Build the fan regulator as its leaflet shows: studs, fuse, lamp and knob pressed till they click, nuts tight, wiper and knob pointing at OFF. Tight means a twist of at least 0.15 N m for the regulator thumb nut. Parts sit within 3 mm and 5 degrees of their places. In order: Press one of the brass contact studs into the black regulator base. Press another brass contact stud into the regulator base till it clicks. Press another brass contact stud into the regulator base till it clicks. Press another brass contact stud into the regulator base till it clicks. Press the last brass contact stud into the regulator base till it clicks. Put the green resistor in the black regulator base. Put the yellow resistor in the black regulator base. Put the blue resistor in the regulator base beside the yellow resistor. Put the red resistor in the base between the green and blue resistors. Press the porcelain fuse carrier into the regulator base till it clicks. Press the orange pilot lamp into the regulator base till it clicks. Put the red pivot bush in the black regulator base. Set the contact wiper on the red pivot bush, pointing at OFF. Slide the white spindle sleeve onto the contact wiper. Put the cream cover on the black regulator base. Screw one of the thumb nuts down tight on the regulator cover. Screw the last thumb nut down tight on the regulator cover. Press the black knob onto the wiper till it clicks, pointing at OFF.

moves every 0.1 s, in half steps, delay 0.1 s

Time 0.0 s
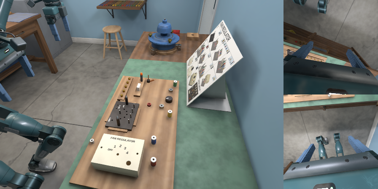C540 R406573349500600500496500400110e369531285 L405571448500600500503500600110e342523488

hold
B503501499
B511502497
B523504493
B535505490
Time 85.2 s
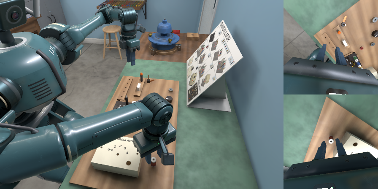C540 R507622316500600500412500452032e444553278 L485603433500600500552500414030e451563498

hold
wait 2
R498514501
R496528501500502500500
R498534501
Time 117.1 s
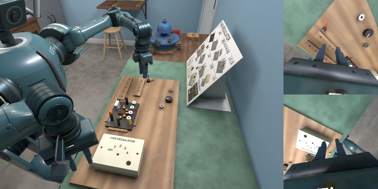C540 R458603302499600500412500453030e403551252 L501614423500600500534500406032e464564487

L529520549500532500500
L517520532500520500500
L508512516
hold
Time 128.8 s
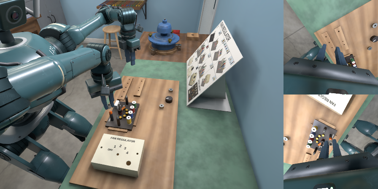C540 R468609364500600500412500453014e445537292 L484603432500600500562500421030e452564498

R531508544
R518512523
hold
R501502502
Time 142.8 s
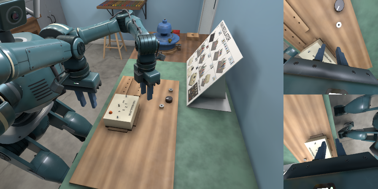C540 R452600352500600500402500522030e431527285 L504610379500600499559500419035e482559451

R512494397 L532506534500418500500e494498521
R512496397 L533508536501416502500e495498518
R512500397 L533510536501416502500
R512504397 L533512536503418501500
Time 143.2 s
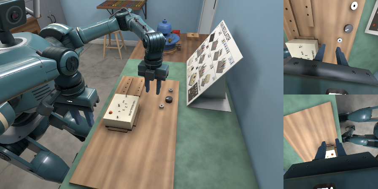C540 R454599333500600501402500522030e419534267 L510611386500600499592499461035e481558456

R513508399 L533512536503418501500
R512512408e447540461 L535512537501416502500e494500515
R511514418 L533514537500416500500e494498515
R508514441 L533514536500418500500e496502514
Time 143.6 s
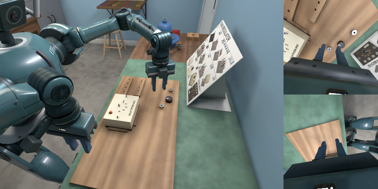C540 R457601310500600501402500522030e407544255 L518614395500600500596500530035e480559459

R505516463 L533516536501418502500e497504511
R503512482 L533520536501418502500e498502507
L532520534500416500500
L532518534500416500500
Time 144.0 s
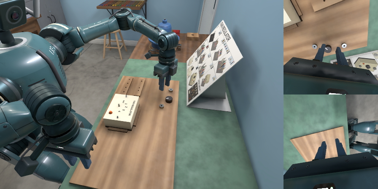C540 R457603303500600501402500522030e402549252 L524618401500600500567500574035e479560462

L530522534500418500500
L529524530501418502500
L526526527501420502500e502506499
L522528522500442500500
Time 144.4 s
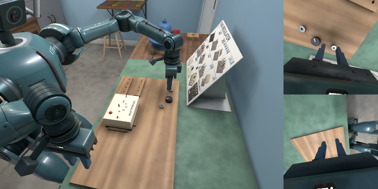C540 R458603303500600500402500522030e402549252 L531623409500600500504500600035e479562463

L516526516500466500500
L508516510500484500500
hold
L500500500
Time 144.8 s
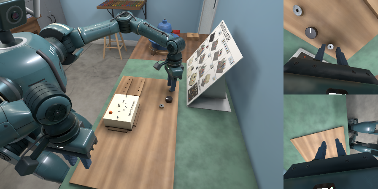C540 R458603303500600500402500522030e402549252 L534627412500600499480500598035e480564463

hold
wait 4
L499508498
L499518496500502500500
L499522498
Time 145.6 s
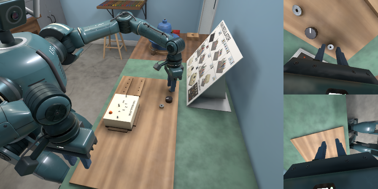C540 R457603303500600500402500522030e402549252 L534628412500600500481500598035e480564463

L502518499
L500512500
hold
hold
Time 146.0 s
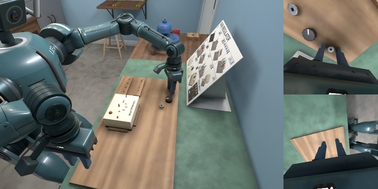C540 R458603303500600500402500522030e402549252 L534631412500600500482500598035e480566463

L500498500500500500482
hold
hold
hold
hold
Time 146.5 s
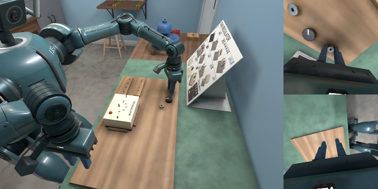C540 R458603303500600500402500522030e402549252 L534631412500600500482500598021e480566463

hold
L500498500
L497486499
L492470496
L480454490
L463446483e487466513
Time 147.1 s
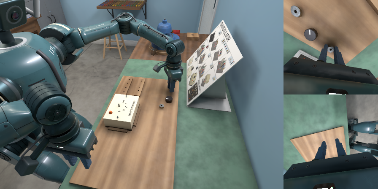C540 R458603303500600500402500522030e402549252 L534629412500600500482500598021e480564463

L441444475
L427448469
L417456464
L414464463
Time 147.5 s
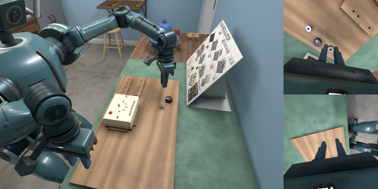C540 R457603303500600500402500522030e402549252 L524618407500600500482500598021e477558467

L412472462e491474503
L410478462e491472499
L409482460
L411488460
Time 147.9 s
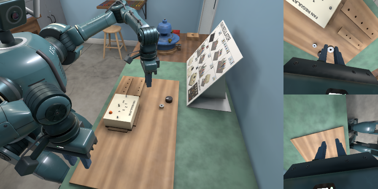C540 R458603303500600500402500522030e402549252 L503611398500600500481500598021e475552468

L417494464
L429498469
L448506477
L466510486
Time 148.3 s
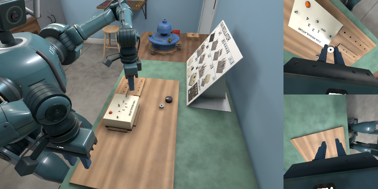C540 R457603303500600500402500522030e402549252 L485609391501600500481500598021e475549465

L483508493
hold
hold
hold
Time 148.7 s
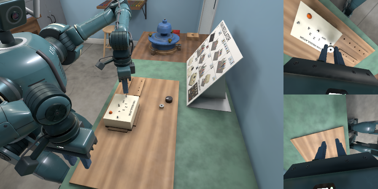C540 R458603303500600500402500522030e402549252 L481611388500600500481500598021e475549463

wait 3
L500510500
L500520500
L500524500
L499520498e503502495
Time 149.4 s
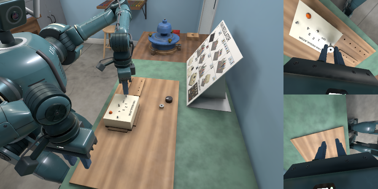C540 R458603303500600500402500522030e402549252 L481613389500600500481500598021e476550463

L499516498
L500512500
L500510500
L500508500500506500500
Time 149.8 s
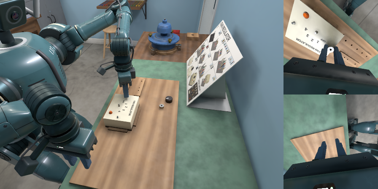C540 R458603303500600500402500522030e402549252 L481616388500600500482500598021e476551463

L500506500500548500500
L501502502499594498500
L501502502499616498500e504516505
L501502502499620498500
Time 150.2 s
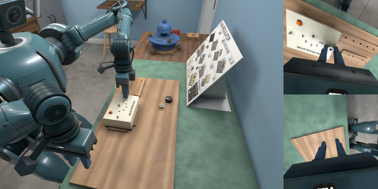C540 R457603303500600500402500522030e402549252 L481617388500600500516500599021e477553463

L501502502499622498500
L501502502499620498500e503516503
L503502501499620498500
L503502501501620497500
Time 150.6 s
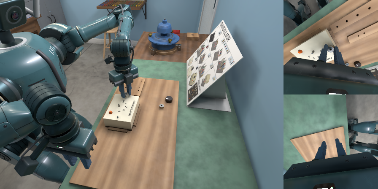C540 R458603303500600500402500522030e402549252 L481618388500600500587500550021e478556464

L503502503501620497500e503512501
L503502503499620498500
L503502501499620498500
L503502501501620497500e504510499
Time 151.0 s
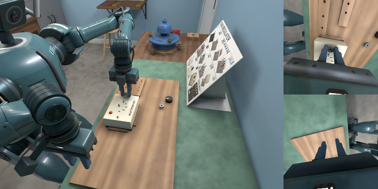C540 R457603303500600500402500522030e402549252 L481618388500600500593500464021e478560464

L503502501501622496500
L503502501499622496500
L503502501499620498500e502512499
L503502501499620498500
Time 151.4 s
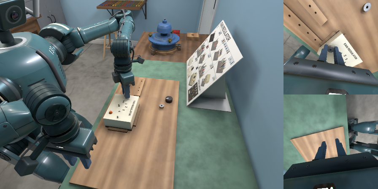C540 R457603303500600500402500522030e402549252 L481618388500600500541500409021e479563464

L503502501499620498500
L503502501499620498500e502510499
L503502501499620496500
L503502501499612496500
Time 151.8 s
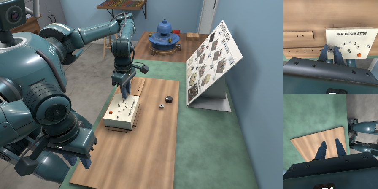C540 R457603303500600500402500522030e402549252 L481618388499600500446500416021e480565463

L503502501499572498500
hold
hold
hold
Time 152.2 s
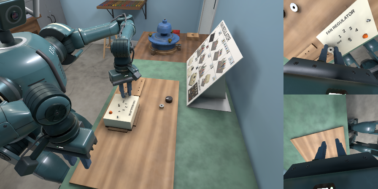C540 R457603303500600500402500522030e402549252 L481618388500600500410500456021e480567464

L500500500500500500500
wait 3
L503502501500448500510
L503502501501398502507
L501500502501380502500e498490501
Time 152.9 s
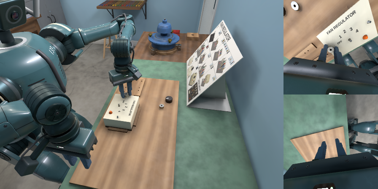C540 R458603303500600500402500522030e402549252 L481618388500600500412500453022e480567464

L501500502501380502500
L500500500501378502500e497484499
L500500500501378502500
L500498500501378502500
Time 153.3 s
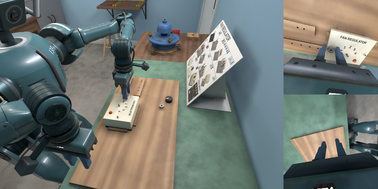C540 R458603303500600500402500522030e402548252 L481618389500600500491500400031e480565464

L498500501501380502500e497486499
L498500501501380502500
L500500500501378502500
L500500500501378502500e497486499
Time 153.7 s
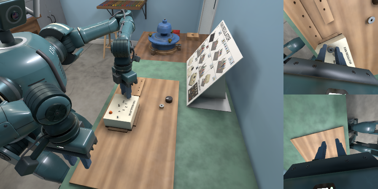C540 R458603303500600500402500522030e402549252 L481618389500600500564500423028e479562464

L500500500501378502500
L498500501501378502500
L498500501501378502500e497484497
L500500500501380502500
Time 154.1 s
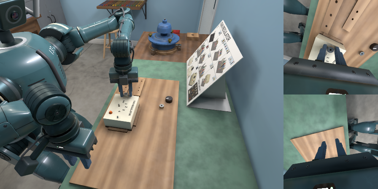C540 R457603303500600500402500522030e402549252 L481618389500600500600500502028e479560464

L499500498501380502500
L500500500501378502500e496482495
L500500500501378502500
L499498498501378502500
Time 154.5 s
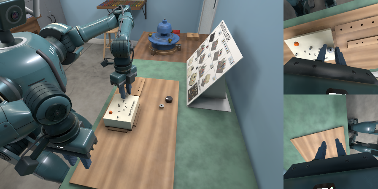C540 R458603303500600500402500522030e402548252 L481618389500600500551500586028e478556463

L500500500501378502500e495482497
L500500500500380500500
L500500500500380500500
L500500500501378502500e494480496
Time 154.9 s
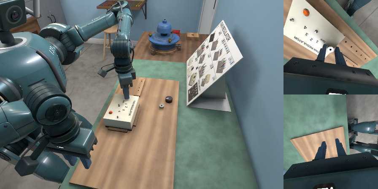C540 R457603303500600500402500522030e402549252 L481618389500600500465500594028e477552463

L502500499501394502490
L500500500500478500500
L500500500499568498500
L500500500499612498500e504516507
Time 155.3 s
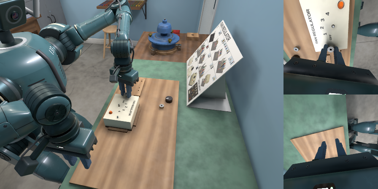C540 R457603303500600500402500522030e402549252 L481618389500600500418500557021e476550462

L500500500500622500500
L500500500500622500500
L500500500499622498500e504514505
L500500500499622498500
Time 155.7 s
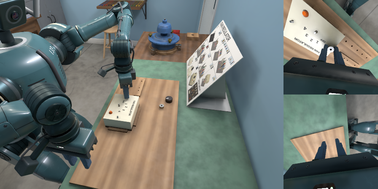C540 R458603303500600500402500522030e402549252 L481618388500600500490500599021e478554463

R500500500 L500500500499622498500
L501500502500620500500e502512506
L501500502499616498500
L501500502499588498500
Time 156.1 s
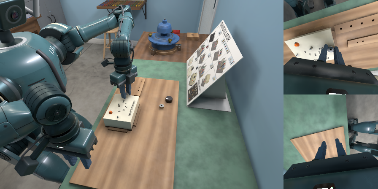C540 R458603303500600500402500522030e402548252 L481618388500600500571500570021e478557463

L501500502500558500500
L501500502502544499500
L501500502502540499500
L501500502500540500500
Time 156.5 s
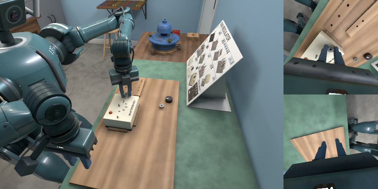C540 R458603303500600500402500522030e402548252 L481618388500600500597500526021e479559463

L501500502500546500500
L501500502499572498500e499502504
L501500502499602498500
L501500502501618497500
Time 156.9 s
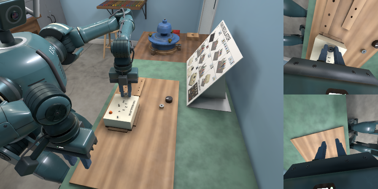C540 R458603303500600500402500522030e402548252 L481618388500600500599500486021e479560464

L501500502501616497500e503510501
L501500502499588498500
L500500500499558498500
L500500500500544500500
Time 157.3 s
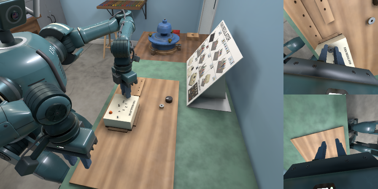C540 R458603303500600500402500522030e402548252 L481618388500600500561500420021e479563464

L500500500500540500500
L500500500500540500500
L500500500499546498500
L500500500499574498500e499500504
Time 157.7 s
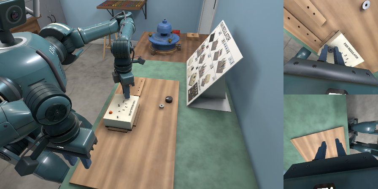C540 R458603303500600500402500522030e402548252 L481618388500600500537500407021e480564464

L499500503499602498500
L499500503499618498500
L499500503500616500500
L499500503500588500500e500504500
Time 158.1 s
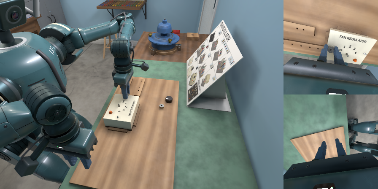C540 R458603303500600500402500522030e402548252 L481618388501600500477500403021e480566464

L499500503500558500500
L499500503500544500500
L499500504500540500500
L501500504500540500500
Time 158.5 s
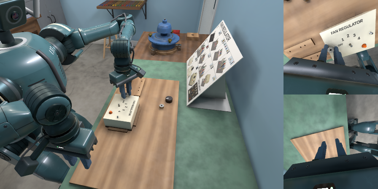C540 R458603303500600500402500522030e402549252 L481618388500600500424500435021e480567464

L501500504500536500500
L501500504502522499500
L501500504502508499500
hold
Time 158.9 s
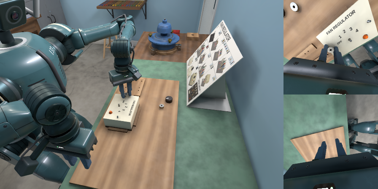C540 R458603303500600500402500522030e402549252 L481618388500600500411500455021e480568464

hold
L500500500500500500500
hold
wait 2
L501500502500448500510
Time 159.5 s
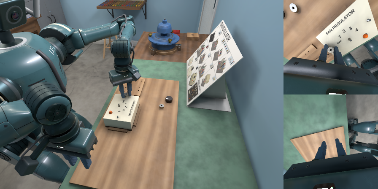C540 R458603303500600500402500522030e402549252 L481618388500600500410500457021e480568463

L501500504501398502507
L501498504501380502500e497486503
L500498500501378502500
L498500501501378502500
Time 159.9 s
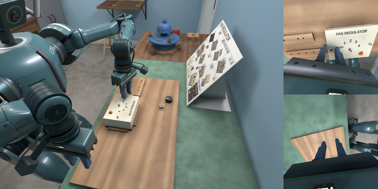C540 R458603303500600500402500522030e402549252 L481618389500600500459500409028e480567464

L498502501501378502500e498490501
L500500500501378502500
L499498498501380502500e497482499
L500500500501380502500
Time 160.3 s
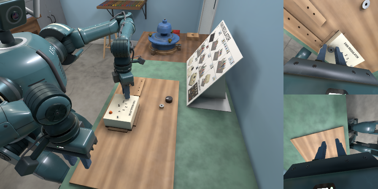C540 R458603303500600500402500522030e402549252 L481618389500600500546500411028e479564464

L500500500501378502500
L500500500501378502500
L500500500501378502500e497484499
L500500500501378502500
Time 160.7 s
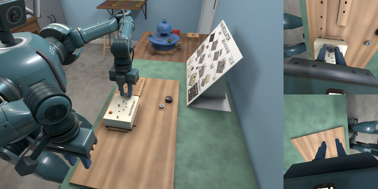C540 R458603303500600500402500522030e402549252 L481618389500600500595500469028e479562464

L500500500501378502500
L500500500501380502500e497484497
L500498500501380502500
L500498500501378502500
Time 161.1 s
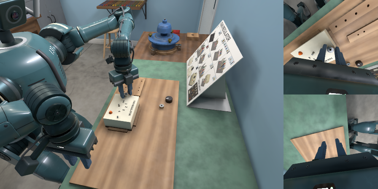C540 R458603303500600500402500522030e402548252 L481618389500600500577500564028e478559464

L500500500501378502500e495482497
L500500500501378502500
L499500498500378500500
L499500498501380502500e497482497
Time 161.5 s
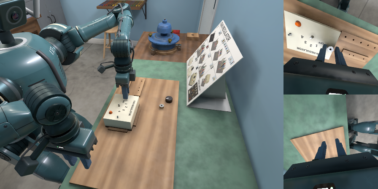C540 R458603303500600500402500522030e402549252 L481618389500600500509500600028e477555463

L500500500501380502500
L500500500500378500500
L500502500500394500490e494482500
L500500500500478500500
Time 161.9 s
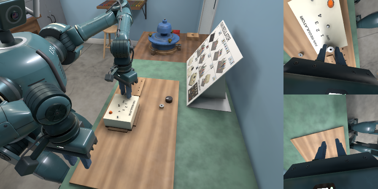C540 R458603303500600500402500522030e402548252 L481618389500600500421500562027e477552463

L500498500500568500500
L500498500500612500500
L500500500499622498500e504516505
L500500500499622498500
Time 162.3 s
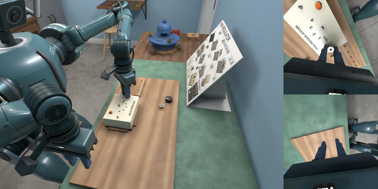C540 R458603303500600500402500522030e402549252 L481618388500600500457500590021e477553463

L501500502499622498500
L501500502499622498500e503514503
L501498502499622498500
L501498502499620498500
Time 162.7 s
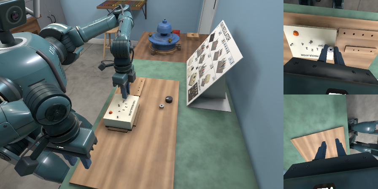C540 R458603303500600500402500522030e402549252 L481618388500600500534500594021e478556463

L501500502499620498500e503514501
L501500502499622498500
L501500502501622497500
L501500502501622497500e502508499
